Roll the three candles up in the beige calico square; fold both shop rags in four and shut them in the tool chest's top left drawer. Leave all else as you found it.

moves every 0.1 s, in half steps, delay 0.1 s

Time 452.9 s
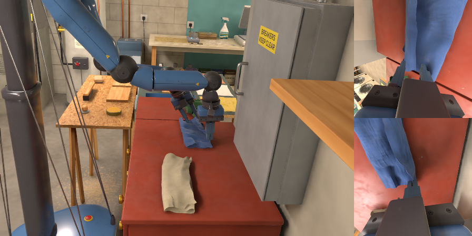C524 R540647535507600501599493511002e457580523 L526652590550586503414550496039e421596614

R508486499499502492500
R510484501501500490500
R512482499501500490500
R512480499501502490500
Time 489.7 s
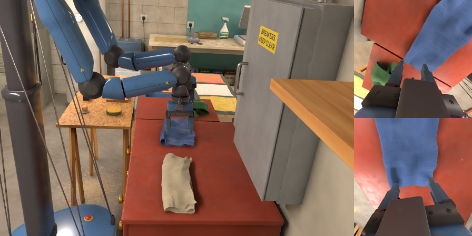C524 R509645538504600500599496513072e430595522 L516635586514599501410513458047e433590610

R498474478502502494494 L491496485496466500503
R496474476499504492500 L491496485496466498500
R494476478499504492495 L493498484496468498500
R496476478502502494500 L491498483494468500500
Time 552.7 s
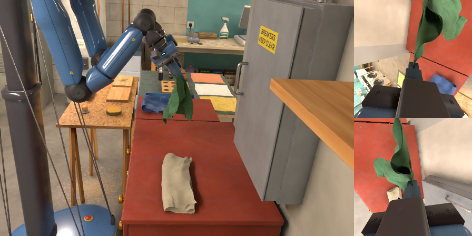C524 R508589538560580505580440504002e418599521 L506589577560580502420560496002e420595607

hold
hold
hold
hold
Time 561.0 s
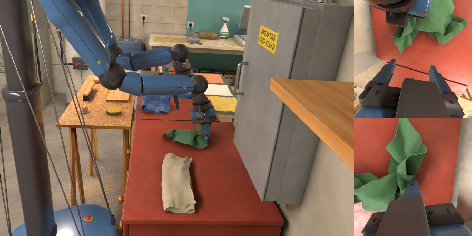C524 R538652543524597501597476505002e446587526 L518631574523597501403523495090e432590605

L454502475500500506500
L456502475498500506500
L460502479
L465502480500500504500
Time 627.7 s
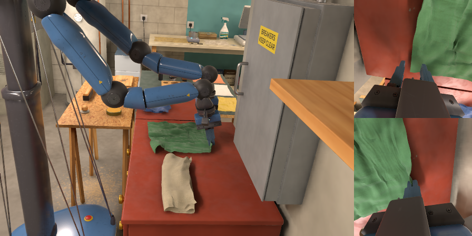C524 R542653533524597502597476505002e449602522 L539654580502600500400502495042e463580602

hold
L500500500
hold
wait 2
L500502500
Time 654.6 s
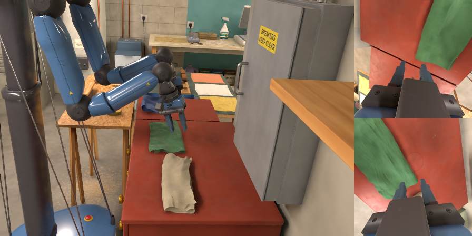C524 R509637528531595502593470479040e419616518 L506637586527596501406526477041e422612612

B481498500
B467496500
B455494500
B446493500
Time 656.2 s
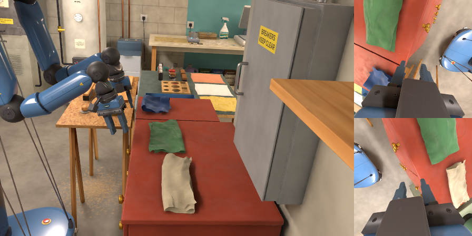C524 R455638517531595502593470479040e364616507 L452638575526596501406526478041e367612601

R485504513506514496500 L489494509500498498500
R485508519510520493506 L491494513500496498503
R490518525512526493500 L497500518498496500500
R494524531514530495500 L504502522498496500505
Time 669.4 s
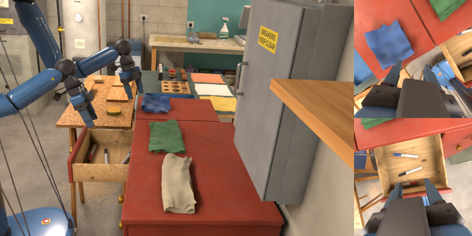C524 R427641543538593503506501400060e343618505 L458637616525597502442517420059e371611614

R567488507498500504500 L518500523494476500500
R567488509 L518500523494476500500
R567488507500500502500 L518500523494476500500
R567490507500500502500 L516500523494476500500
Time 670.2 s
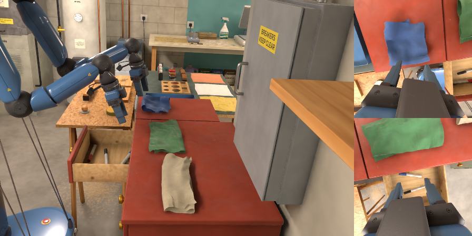C524 R457637546533594502506500400060e372613517 L466637626523597501474507404059e379607617

R569498507 L518498523496478500500
R569498507 L520498521496478500500
R567498509500500500500 L520500521494478502500
R563498509500500502500 L518500521494478502500
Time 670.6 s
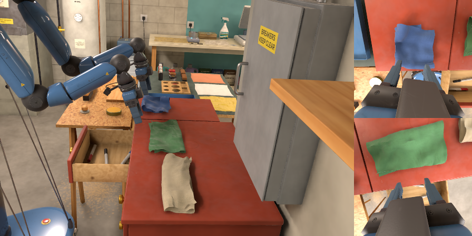C524 R472637548532595502506500400060e385607520 L471637631521598502491504400059e384605620

R557498508 L515498519496480500500
R542498505 L511498513498486500500
R528498502500500500500 L507498510498490500500
R514498501
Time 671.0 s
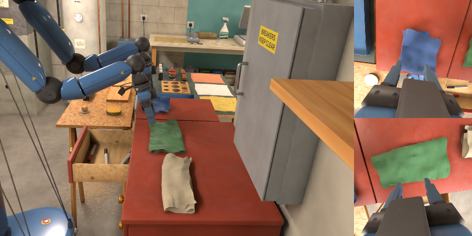C524 R483637549531595502506500400060e392602522 L474637634520598501503501400059e386603621

L500498500
L500500500
hold
R500500500
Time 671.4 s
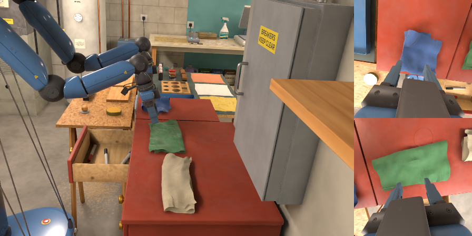C524 R485637549531595502506500400060e394601523 L474637635520598501506500400059e387602621

L500498500
R500498500e502506500 Le502506500
Re504514502 Le504514502
Re506520502 L498498500e506520502
Re506524504 L500496500e510522501
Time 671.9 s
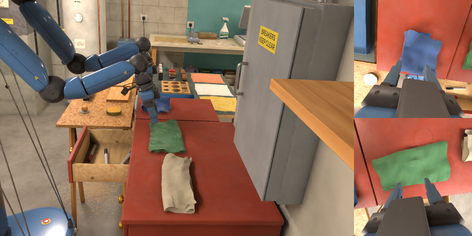C524 R485637549531595502506500400060e395603523 L474637635520598501506500400059e388605621

R500498500e508528503 Le512526501
Re510530503 Le512528501
Re510530503 Le512530503
Re510528505 Le514528503
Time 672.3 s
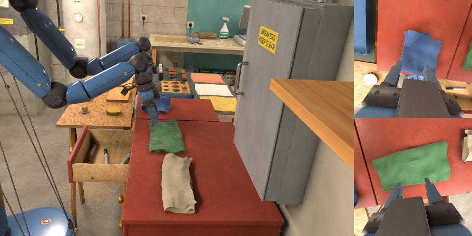C524 R485637549531595502506500400060e396608523 L474637635520598501506500400059e389610622

Re510526503 Le512526503
R500500500e510524503 L500500500e512524501
R500500500e508520503 Le510520501
Re506514502 L498500500e508514501
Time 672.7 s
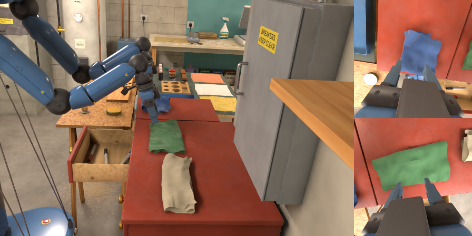C524 R485637549531595502506500400060e399615524 L474637635521598501506500400059e393617622

Le504508500
hold
R498500500
hold
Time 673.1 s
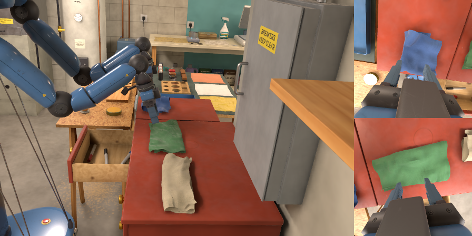C524 R485637549531595502506500400060e399616525 L474637635520598501506500400059e393618622

hold
hold
R502504500500500502500
R506506500500500504500 L500500500
R512510499499500508500
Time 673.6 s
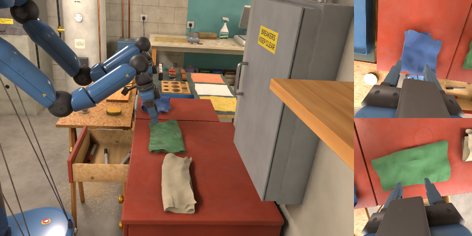C524 R485637549530596502506500400060e399616525 L474637635520598501506500400059e393618622

R516514501499500512500
R520518501499502514500
R522520500499502514500
R524522500499500516500
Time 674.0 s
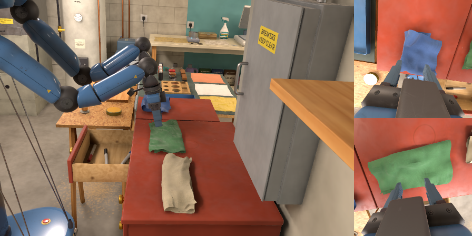C524 R490642550519598501505500400060e407609526 L474637635520598501506500400059e393618622

R524522500499500516500
R520522501499500516500
R516524501499500514500
R512528501499500512500
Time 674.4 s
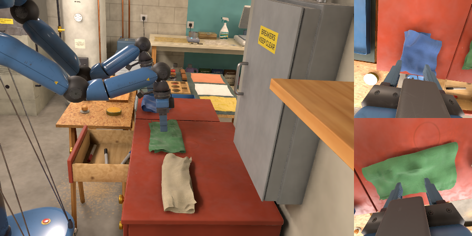C524 R494646550508600500505500400060e413601526 L474637635520598501506500400059e393618622

R508530499501500508500
R504528500500500506500
R502524500500500504500
R500516500500500502500
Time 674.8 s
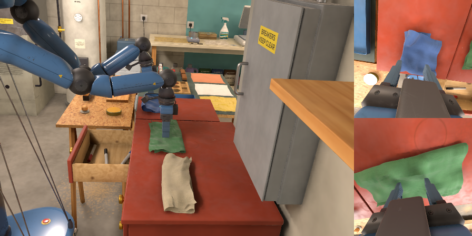C524 R496653550501600500505500400060e418594527 L474637635520598501506500400059e393618622

R498510500500500502500
R498506500
hold
hold
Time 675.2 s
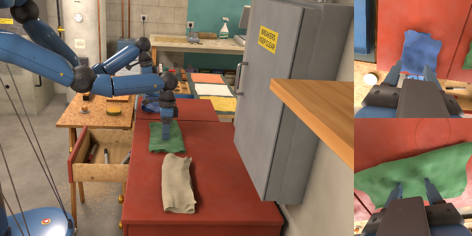C524 R496655550500600500505500400060e419592527 L474637635520598501506500400059e393618622

hold
R500502500
R500506500
R500508500
R498508500
R498508500
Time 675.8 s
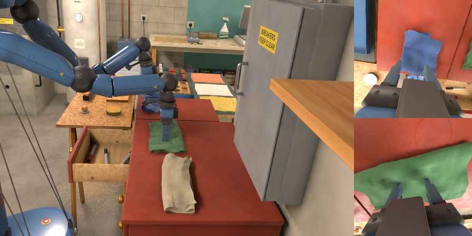C524 R496656550500600500505500400060e419592527 L474637635520598501506500400059e393618622

hold
hold
R500510500500500502496
hold
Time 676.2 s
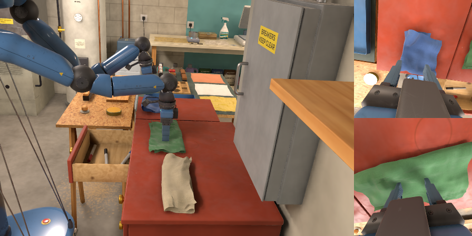C524 R496656550500600500505500400060e419592527 L474637635521598501506500400059e393618622

R498508500500500500500
hold
R500508500500500500497
hold
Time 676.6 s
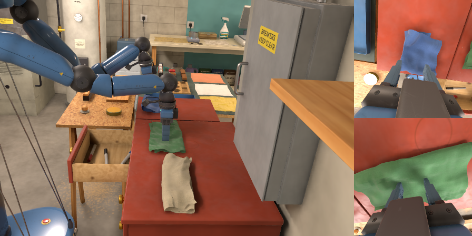C524 R496656550500600500505500400056e419592527 L474637635520598501506500400059e393618622

R498510498500500500497
hold
R498508498500500502495
hold
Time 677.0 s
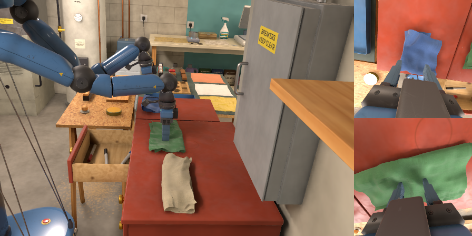C524 R496656550501600500505500400047e419592527 L474637635521598501506500400059e393618622

R498508500500500500495
hold
R498510500500500502495
hold
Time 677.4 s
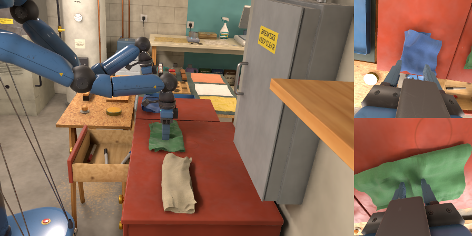C524 R496656550501600500505500400042e419592527 L474637635520598501506500400059e393618622

R498508498500500500495
hold
R498508500500500502495
hold
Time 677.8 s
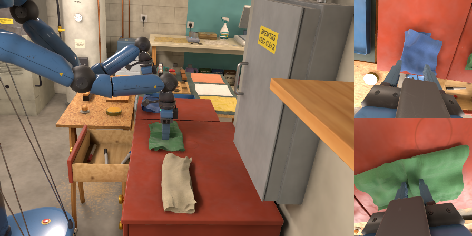C524 R496656550500600500505500400029e419592527 L474637635520598501506500400059e393618622

R498510498500500500495
hold
R498508500500500500495
hold
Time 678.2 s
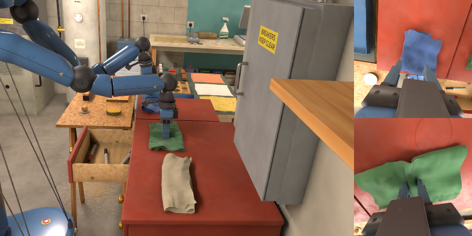C524 R496656550501600500505500400024e419592527 L474637635521598501506500400059e393618622

R498510500500500502495
hold
R498508498500500500492
R498508498500500500492
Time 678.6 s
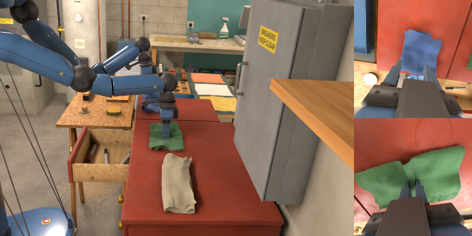C524 R496656550500600500505500400011e419592527 L474637635521598501506500400059e393618622

hold
R498510498
hold
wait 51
R500502498500500500497
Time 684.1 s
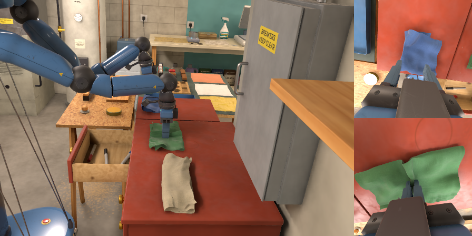C524 R496656550501600500505500400009e419592527 L474637635521598501506500400059e393618622

R500504498498500502500
R498504498498500502497
R498500498
R498498498500500500497
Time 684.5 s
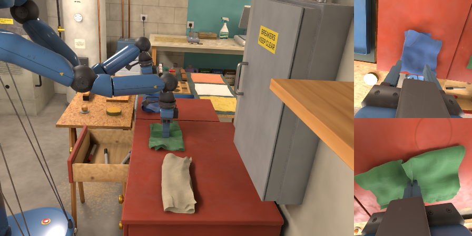C524 R496656550500600500505500400003e419592527 L474637635520598501506500400059e393618622

R500498500
R500498500
hold
hold
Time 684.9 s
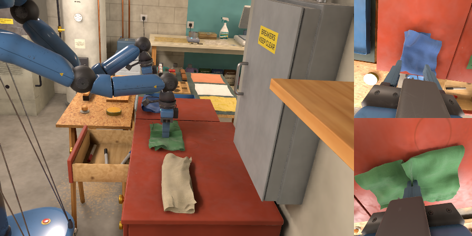C524 R496656550500600500505500400003e419592527 L474637635520598501506500400059e393618622

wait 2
R498494500
R498488500
R498480500500500498500
R498470500500500496500
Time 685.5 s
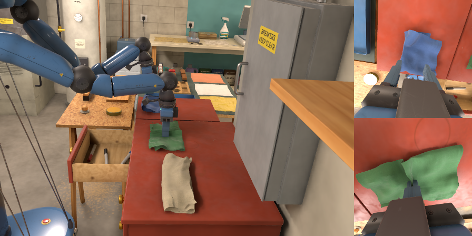C524 R496655550500600500506500400003e419593527 L474637635520598501506500400059e393618622

R498462500502500494500
R498456500502500494500
R498456500500500496500
R498454500500500496500
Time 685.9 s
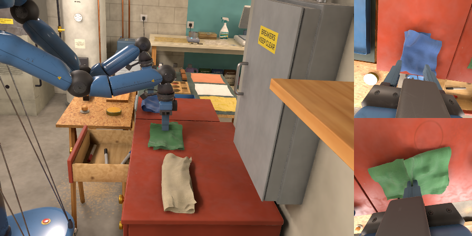C524 R495647550504600500506500400003e417596527 L474637635520598501506500400059e393618622

R496456500500500494500
R494458498500500494500
R492456499502500494500
R490456499501500492500
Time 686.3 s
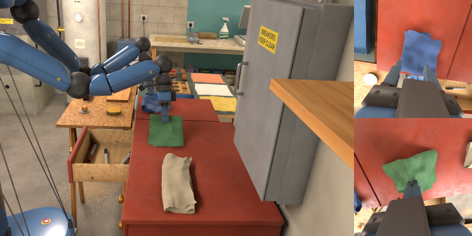C524 R495637550508600500506500400003e415598527 L474637635520598501506500400059e393618622

R490456499499500492500
R490458501500500494500
R490462501502500494500
R492468501
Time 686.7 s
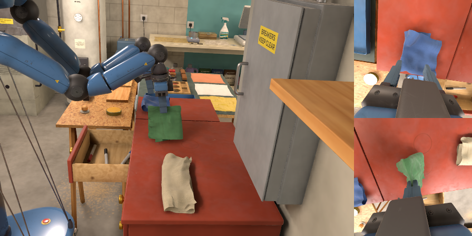C524 R493627550514599501506500400003e414600527 L474637635520598501506500400059e393618622

R494478500500500496500
R498484500
hold
R500496500
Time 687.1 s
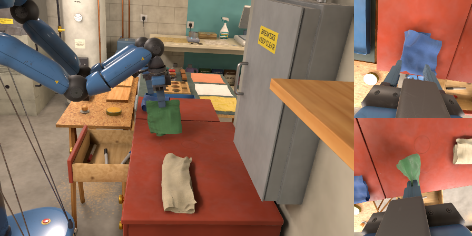C524 R491622550517598501506500400003e413601527 L474637635520598501506500400059e393618622

hold
hold
hold
hold
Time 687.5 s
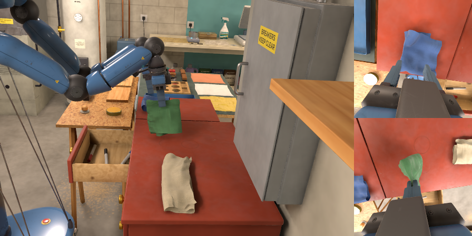C524 R491622550517598501506500400003e413600527 L474637635520598501506500400059e393618622

hold
hold
hold
hold
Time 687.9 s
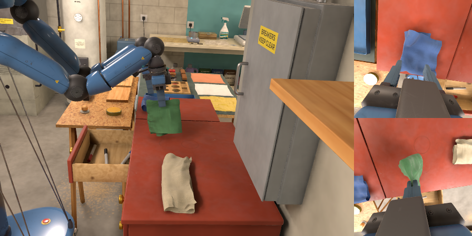C524 R491622550517598501506500400003e413600527 L474637635520598501506500400059e393618622

hold
hold
hold
hold
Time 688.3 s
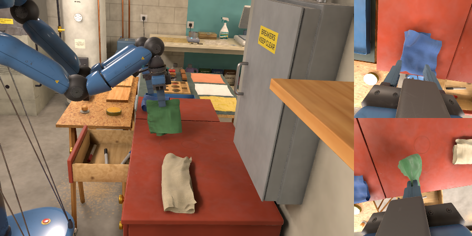C524 R491622550517598501506500400003e413600527 L474637635520598501506500400059e393618622

hold
hold
L500500500
R498500500e498496498 Le498494498
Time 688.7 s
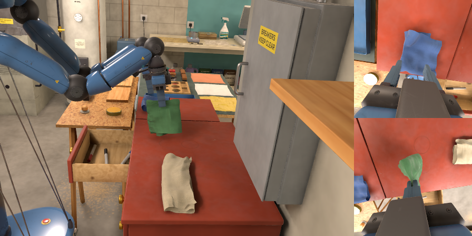C524 R491622550517598501506500400003e413600527 L474637635520598501506500400059e393618622

Re494492498 Le494488498
R500500500e492486497 L498502500e490484499
Re492482497 Le488480497
Re490480497 Le488476497
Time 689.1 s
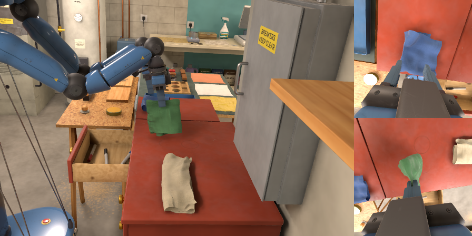C524 R491622550517598501506500400003e412597527 L474637635520598501506500400059e391614622

Re488478497 Le488472497
Re488476497 Le488470497
Re490476497 Le488470497
Re490476497 L500498498e490472499
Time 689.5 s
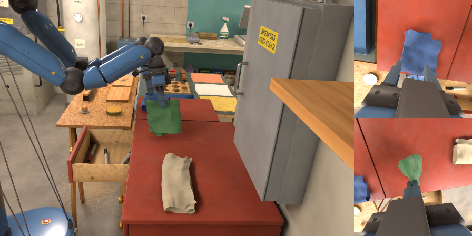C524 R491622550517598501506500400003e410593526 L474637635520598501506500400059e389609622

Re492478497 Le492474499
Re494482498 Le492478499
R498498500e494486498 Le494484498
Re496490498 L500498500
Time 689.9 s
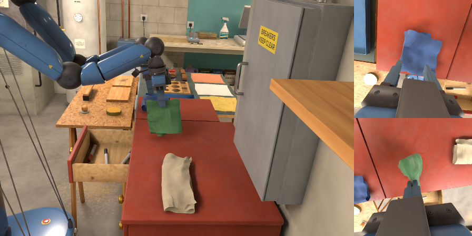C524 R491622550517599501506500400003e408588526 L474637635520598501506500400059e387603621

hold
hold
hold
hold
